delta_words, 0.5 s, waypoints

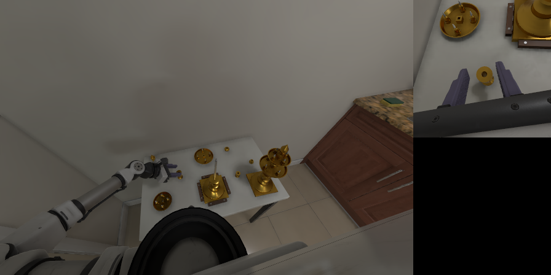R -159 663 360, 61 70 38, 52 1 -85, 44. Base. Head -14 48. Camera 749, 0 74 67, 100 0 0

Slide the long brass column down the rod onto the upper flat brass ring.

R right 8 down 30 away 4 close 1 B500500500
